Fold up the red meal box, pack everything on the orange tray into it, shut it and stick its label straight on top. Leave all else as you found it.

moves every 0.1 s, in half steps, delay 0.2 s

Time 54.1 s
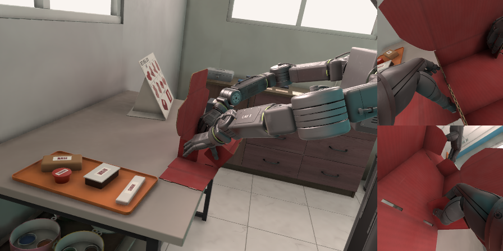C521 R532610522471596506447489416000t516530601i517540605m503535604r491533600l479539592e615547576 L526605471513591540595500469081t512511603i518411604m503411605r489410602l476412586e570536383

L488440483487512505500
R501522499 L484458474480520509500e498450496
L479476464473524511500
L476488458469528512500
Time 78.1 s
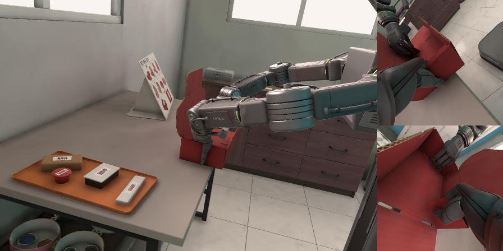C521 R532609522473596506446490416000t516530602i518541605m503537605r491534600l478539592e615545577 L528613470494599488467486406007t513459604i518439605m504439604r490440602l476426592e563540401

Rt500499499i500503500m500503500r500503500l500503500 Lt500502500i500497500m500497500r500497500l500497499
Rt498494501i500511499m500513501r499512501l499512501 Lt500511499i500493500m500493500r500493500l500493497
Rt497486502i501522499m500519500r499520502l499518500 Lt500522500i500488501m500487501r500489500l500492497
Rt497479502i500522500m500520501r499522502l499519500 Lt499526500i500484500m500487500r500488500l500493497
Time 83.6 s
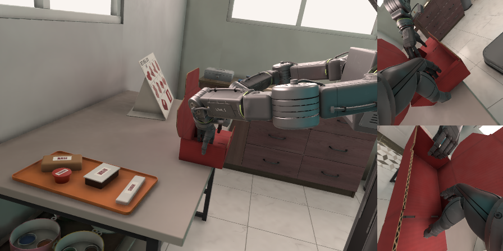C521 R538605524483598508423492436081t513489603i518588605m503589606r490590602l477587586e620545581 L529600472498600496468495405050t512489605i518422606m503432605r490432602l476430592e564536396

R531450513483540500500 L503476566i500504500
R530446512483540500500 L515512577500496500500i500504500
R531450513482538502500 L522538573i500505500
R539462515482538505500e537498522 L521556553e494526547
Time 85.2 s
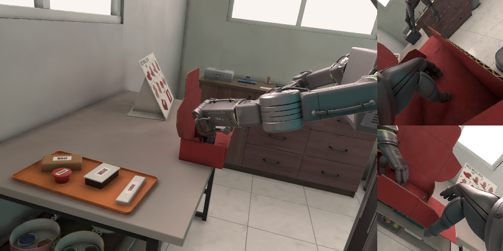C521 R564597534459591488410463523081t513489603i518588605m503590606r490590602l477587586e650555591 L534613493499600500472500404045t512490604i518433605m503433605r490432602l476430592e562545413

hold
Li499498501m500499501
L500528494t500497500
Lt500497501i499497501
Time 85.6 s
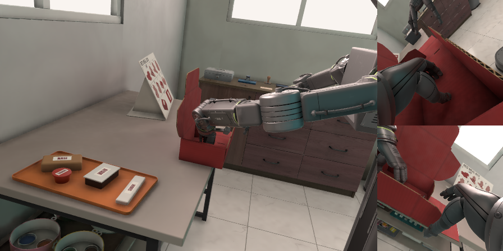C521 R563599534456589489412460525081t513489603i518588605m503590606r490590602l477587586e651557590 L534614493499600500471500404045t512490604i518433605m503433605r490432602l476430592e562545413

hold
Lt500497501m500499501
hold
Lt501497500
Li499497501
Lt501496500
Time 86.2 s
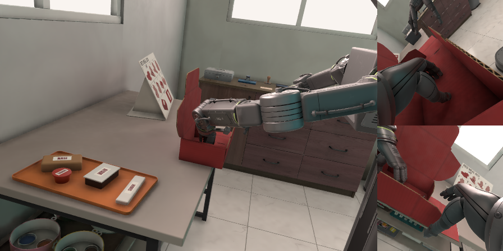C521 R563599534456589489412460525081t513489603i518588605m503590606r490590602l477587586e651557590 L534613493499600500471500404045t512490605i518433605m503432605r490432602l476430592e562545413

Lm500499501
Li499496500
hold
Li498496500
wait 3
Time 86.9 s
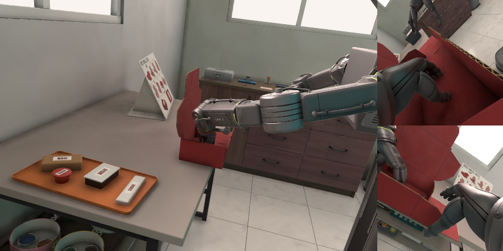C521 R563599534456589489412460525081t513489603i518588605m503590606r490590602l477587586e651557590 L534613493499600501471500404045t513489604i517432605m503432605r490432602l476430592e562545413

hold
Lt501496501
Li500498501
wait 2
Lt501495500
hold
Li500498500
hold
Lm500500501
Li500499500
R496504502
R489514506501496501500 Lt500495499
R476526511500492503500 Lm499500501
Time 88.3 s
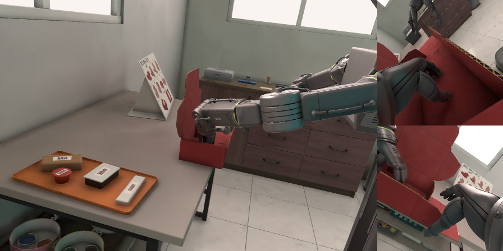C521 R563599534456589489412460525081t513489603i518588605m503590606r490590602l477587586e651557590 L534613493499600500471500404045t513489605i517432605m504432605r490432602l476430592e562545413

R458534518499490504500
R445532523496492502500
R436516527494494497500
R431502523491498492500e459486497
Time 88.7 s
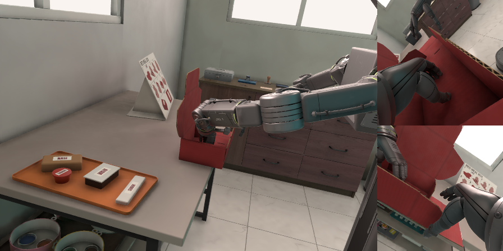C521 R559603536455588487412458522081t513489603i518588605m503590606r490590602l477587586e651558590 L534614493499600501471501404045t513490604i517432605m503432605r490432602l476430592e562546413

R428500512488498486500 Li501499500
R431502498484500479500t500501501 Lt500494500
R437502485482500475500
R449502479479500472500t500503501 Lm499499501
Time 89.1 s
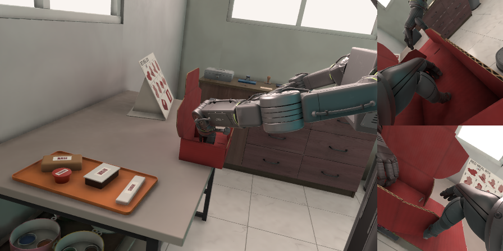C521 R548604539460590481409465522081t513488602i518588605m503590606r490590602l477587586e644557589 L534614493499600501471501404045t513490604i517432605m504432605r490432602l476430592e562546413

R458500477481498471500t501504501 Lt500493501i501500501
R471502470479498472500
R489506451479500472500t502503501 Lt500493501
R501512432481502476500e458500477
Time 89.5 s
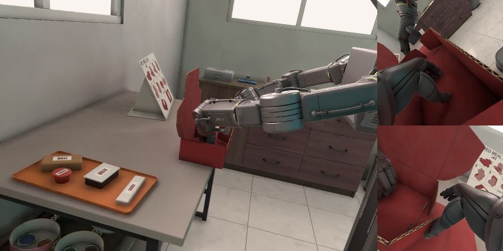C521 R540604535476592470405483525081t511489603i518588605m503590606r490590602l477587586e634554586 L534613493499600501472500404045t513490604i518432605m503432605r490432602l476430592e562545413

R499510425487502482500 Lt499493500
R492508424491500489500t503500500
R484504427t504498499
R483502437497500497500i502502499 Lt499492499
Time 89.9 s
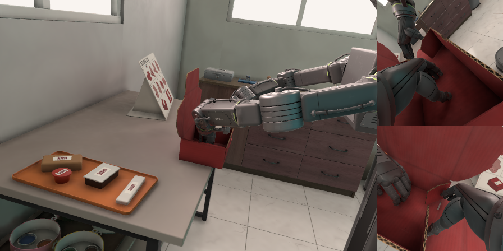C521 R539606524487591461404498526081t510492604i517588605m503590606r490590602l477587586e626553582 L533613493499600500472500404045t513490605i518432606m503433605r490432602l476430592e562545413

R486500456
R494500480i501503499 Li500501500
R505500518t502500500
R514500555t502501500i500503499m500500499 Lm500500501
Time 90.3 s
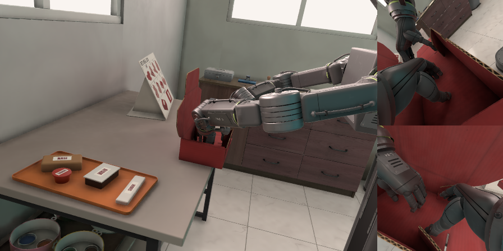C521 R537606514489591459403500526081t514492603i518586605m503589606r490590602l477587586e620555577 L533613493499600501472500404045t513489605i518431606m503432605r490432602l476430592e562545413

R522500590t501502500e551472548 Lt498493500i499502500
R525500604t500501500i499502499e558466552
R524500594t499501500
R517500569t498497500
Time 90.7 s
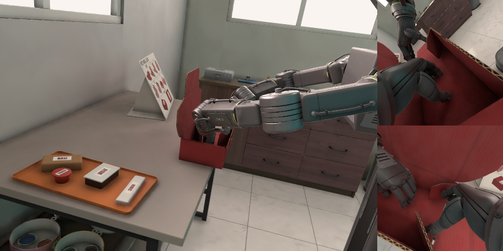C521 R540606524489591459403500526081t516494603i518589604m503589605r490590602l477587586e624554581 L533613493499600501472500404045t513489604i518431605m503432605r490432602l476430592e562545413

R508500538t498496500i500501499
hold
Lt498492499
Lm501500501
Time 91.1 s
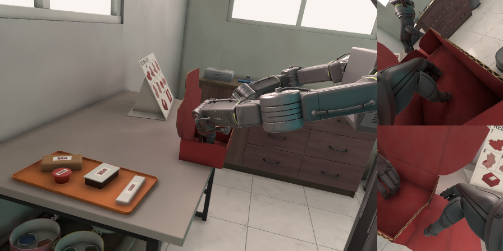C521 R543605535489590459403500526081t514490603i517587605m503589605r490590602l477587586e632549587 L534613493499600500472500404045t513490605i518432605m503432605r490432602l476430592e562545413

Li500502500
Lt498491499
Lt498491500
hold
R494504500
R494506500
Li499503500
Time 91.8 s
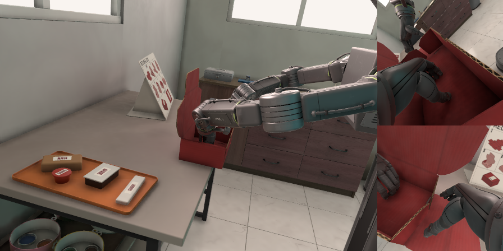C521 R543605535489590459403500526081t513490603i517586605m503589605r490590602l477587586e632549587 L533613493499600500472500404045t513490604i518432605m503432605r490432602l476430592e562545413

Lt497490499
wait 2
Lm501500501
hold
Li499503501
hold
Lm502500501
Li499503500
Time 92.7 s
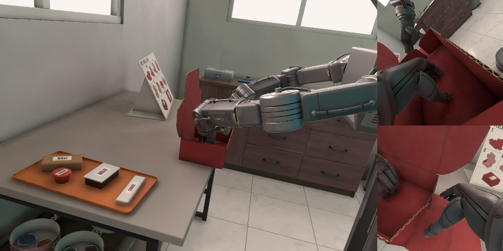C521 R542606535489590459403500526081t513490603i517586605m503589605r490590602l477587586e632550587 L533613493499600501472500404045t513490604i518432605m503432605r490432602l476430592e562545413

Lm501499501
Lt499495500
Lt500497501m500499501
Lt500498501
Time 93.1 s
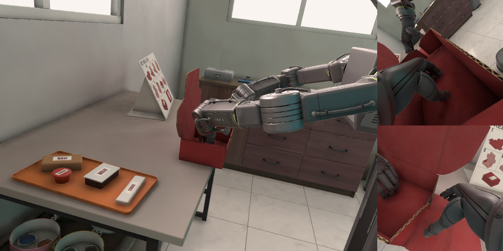C521 R542606535489590459403500526081t513490603i517586605m503589605r490590602l477587586e632550587 L534613493499600501472501404039t511484604i518433605m504433605r490432602l476430592e562546413

Lt501499501
Lt501501501m499498501
Lt502502501
Lt502503501
Lt503504501
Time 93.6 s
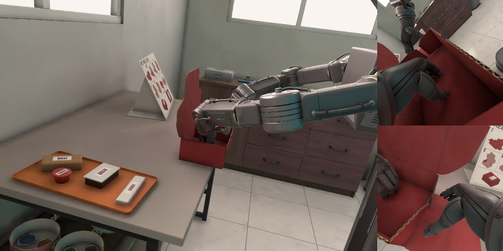C521 R542606536489590459403500526081t513490603i517587605m503589605r490590602l477587586e632550587 L534613493499600501472500404038t510484604i517433605m504433605r490432602l476430592e562545413

Lt503505501
Lt504505501m499497501
Lt504506501i500501500
Lt505507501
Lt505508501
Lt505509501m499497501
Lm499497501
Lt506510500i499500500m499497501
Li499499500
Lt506511500
Li499498500
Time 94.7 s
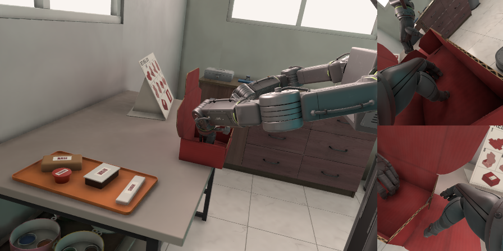C521 R542606536489590459403500526081t513490603i517587605m503589605r490590602l477587586e632550587 L534613493499600500471500404040t511486604i518434605m503432605r490432602l476430592e562545413

R503500500504500501500 Lt507512501
R520502508511500505500
R546504519519500512500 Lt507513501i500498501
R579506533527500518500 Lt507514501i500497501
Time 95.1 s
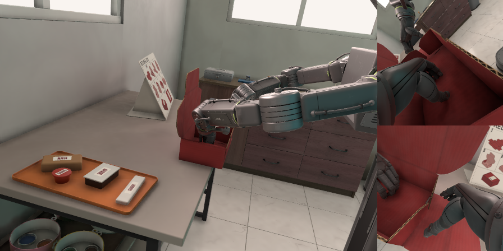C521 R543606536488591460403499526081t513490603i517588605m503589605r490590602l477587586e632550587 L534614493499600501471500404041t512486604i517434605m503432605r490432602l476430592e562546413

R599508544532500522500
R602508544533498523500 Lt506513500
R591512537532498525500 Lt505511500
R577522523529500528500 Lt501501500i500501500m500500501
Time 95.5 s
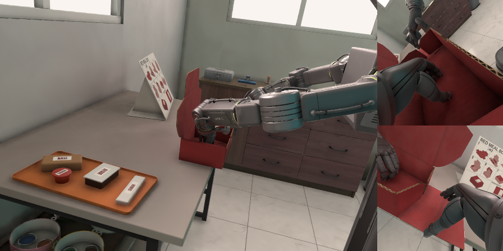C521 R556607543478594475404484525081t513490603i517588605m503589605r490590602l477587586e644550591 L533613493499600500471500404046t515491605i517433605m503432605r490432602l476430592e562545413

R564532511526500530500 Lt498486499i500506500m500503500
R558536506525502532500e549520497 Lt499472495i500512498m501507499
R557536504523500533500 Lt500459489i500519496m501511498
R562534507522500535500 Lt501463490i500519496
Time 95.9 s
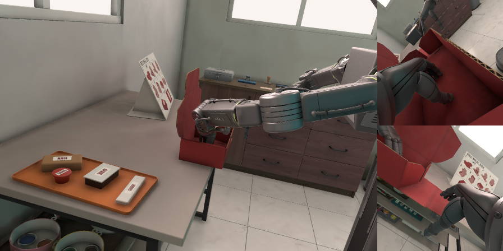C521 R569611548462592491409464521081t513490603i517588605m503589605r490590602l477587586e658551594 L534613493499600501472501404049t516494605i517433605m503432605r490432602l476430592e562546413

R560534507521500536500 Lt498508502i501501501m500497501r500503500l500503500
R538546503518500536500 Lt497528507i501495502m500491502r500501500l501500500
R516560498517500538500 Li501493502m499490502
R503574497514500538500 Lt499518503i501494502m499491502r500499500l500499500
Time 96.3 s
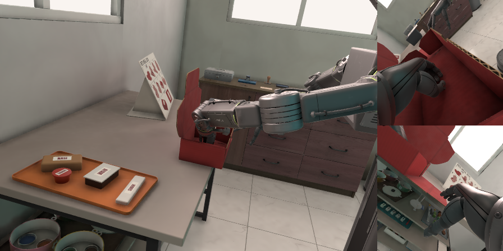C521 R579616550444583503419444515081t513490603i517588605m503589605r490590602l477587586e666555592 L534614494500600502472502404019t514470601i517437604m504440604r490433602l476432592e562546413

R496578499511500538500 Lt499519502m499492501
R480570501509500534500e470572453 Lt498521501i501495501
R460556504508500530500 Lt498521501m500495501
R445532511506500522500 Lt498520501i501494501
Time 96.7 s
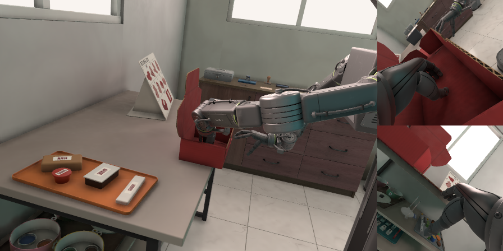C521 R579628550426567509434426510081t513490603i517588605m503589605r490590602l477587586e666566586 L534614493500600502472502404034t514480603i517434605m503432605r490432602l477431592e562546413

R445502514503500514500 Lt498519500i501493501
R470464508
R494434503 Lt499515500i501493501m500498501
R503416500500498497500 Li501492501
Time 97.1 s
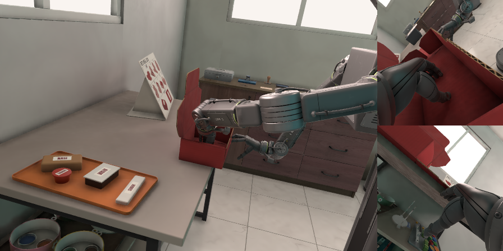C521 R571632552418557511444418508081t513490603i517588605m503589605r490590602l477587586e660575580 L533613493499600501472501404046t513490604i518434605m503430605r490432602l477431592e562546413

R500408500500498494500m500501500 Lt499507500m500499501
R496404490500496489500 Lt500503499i501492500
R494402480500494486500 Lt500498500i501492500m500501500
R489406471498490482500e505440532 Lt500495500
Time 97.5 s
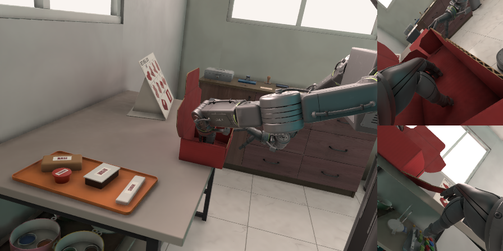C521 R571618552419558511442419508081t513490603i517588605m503588605r490590602l477587586e663568585 L533614493500600502472502404057t512501604i518434606m503430605r490432602l477431592e562546413

R484412465499486477500m501502500e495442528 Lt500493501m500502501
R476422464498484470500 Lt501490501i501492501
R471432464499482466500i501503499 Lt501488501m500503501
R466440457498482465500m500499500 Lt501486500m500504501
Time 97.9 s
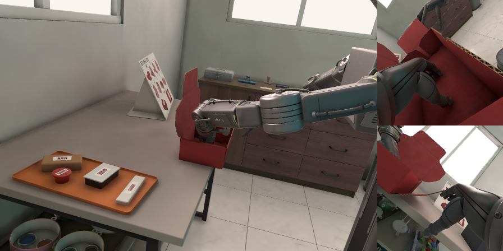C521 R570602547427568506432426505081t513490603i517587605m504590605r490590602l477587586e665557591 L533614493499600502472502404057t512501604i518433605m503429605r490432602l477431592e562546413

R465446447499480463500i501503499 Lt501485499i501492500m500505500
R460450432501480465500 Lt501485499m500506500
R459456427502478463500i501502499 Lt501486499m500507500
R462466436503476465500 Lt501487499
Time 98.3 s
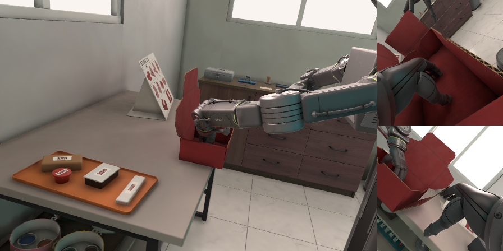C521 R565592539442582499418442497081t513490603i518589604m504590605r490590602l477587586e660551594 L533614493499600502472501404051t512494604i518432606m503429605r490432602l477431592e562546413

R468476453505474466500 Lt501488500m500508500
R474484467505472469500
R474490475505470472500e449456498 Lm500508500
R475496479505468474500e452458496
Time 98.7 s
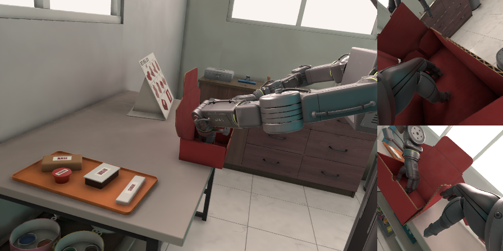C521 R559587529461592494410460484081t513490603i518587605m504589605r490590602l477587586e647548593 L533614493499600502472501404043t513487604i518432605m503431605r490432602l477431592e562546413

R475502479508466477500i501505498e452460493 Lt501496500
R475508482508464480500i501506498e456464491 Lt500498501
R477512484508464480500i501507497e453462488 Lt500499501m500502500
R477514486508464483500e451464484 Lt500500501
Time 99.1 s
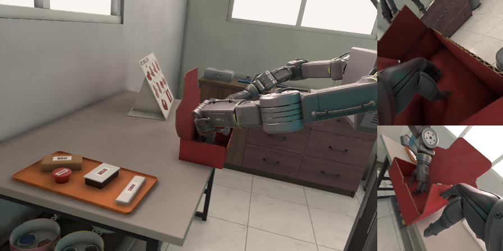C521 R556586525476597492410475465081t513490603i517586605m504589605r490590602l477587586e638541592 L533614493499600501472501404037t513484604i518432605m503435605r490432602l477431592e562546413

R477516486508464483500e451470481 Lt500502501m500501500
R476522491509462484500i502504498e456480480 Lt500503501m500500501
R477526495510462487500e456484477 Lt500504501m500499500
R477526495510460490500e457492476 Lt500505501
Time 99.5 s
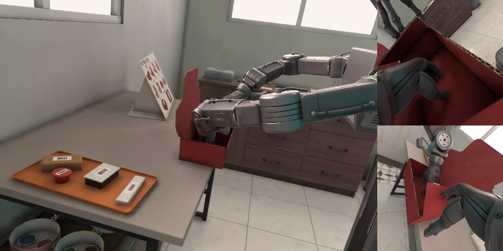C521 R552589523488599493418486445081t513490603i517589604m504589605r490590602l477587586e630535590 L533613493499600500472500404037t513483604i518432605m503435605r490432602l477431592e562545413

R477528498510460490500 Lt500506501i500493500m501498500
R477534501508460491500i500501500m500502500 Lt500507501m501497501
R478538506507460493500i499500500 Lt500508501
R478540509506460494500m499502500 Lt500509501m500497501
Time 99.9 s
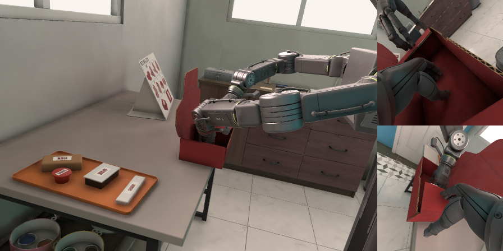C521 R549593522496600497432495427081t513490603i519590604m504588605r490590602l477587586e623533586 L533613493499600500472500404038t513484604i518432605m504435605r490432602l477431592e562545413

R479540513506460497500i499499500 Lt500510501
R477544522504458498500 Lt500511501m500496501
R479546527503460500500 Lt500512501
R489542523501462499500 Lt500513501m499495501
